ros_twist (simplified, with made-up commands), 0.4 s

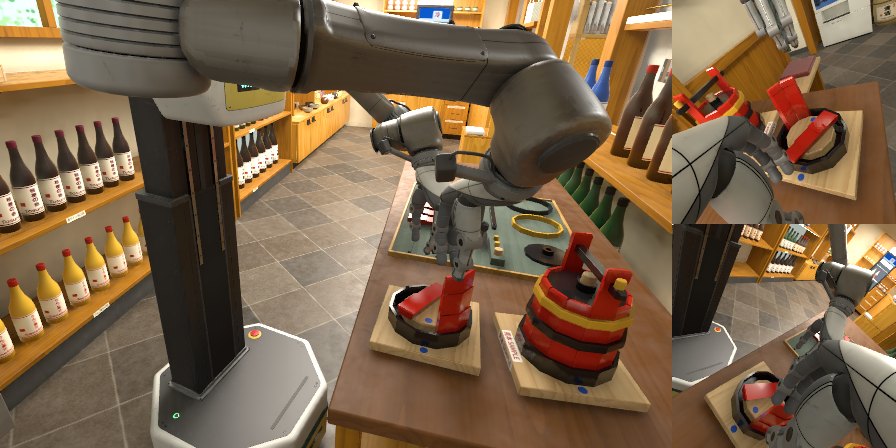R 605 -252 1001, 1 -1 -100, -47 88 -2, 22, tips 15 32 134, 26 69 135, 6 70 136, -11 44 71. L 524 -27 909, -9 -11 -99, -76 65 -1, 39, tips 14 -23 134, 26 -78 135, 7 -79 135, -11 -43 72. Base. Camera 641 -735 1267, -36 83 -43, 91 42 4

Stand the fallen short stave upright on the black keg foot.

right_twist: {linear: {x: -0.028, y: -0.132, z: 0.000}, angular: {x: 0.03, y: 0.01, z: -1.21}}
right_gripper: {position: 0.022}
right_thumb: {thumb_x: 0.000, thumb_y: 0.000, thumb_z: 0.000}
right_index: {index_x: 0.000, index_y: 0.000, index_z: 0.000}
right_middle: {middle_x: 0.000, middle_y: 0.000, middle_z: 0.000}
right_ring: {ring_x: 0.000, ring_y: 0.000, ring_z: 0.000}
left_twist: {linear: {x: 0.052, y: -0.253, z: 0.021}, angular: {x: -0.08, y: 0.08, z: 0.62}}
left_gripper: {position: 0.039}
left_thumb: {thumb_x: 0.000, thumb_y: 0.000, thumb_z: 0.000}
left_index: {index_x: 0.000, index_y: 0.000, index_z: 0.000}
left_middle: {middle_x: 0.000, middle_y: 0.000, middle_z: 0.000}
left_ring: {ring_x: 0.000, ring_y: 0.000, ring_z: 0.000}
cmd_vel: {linear: {x: 0.000, y: 0.000}, angular: {z: 0.000}}
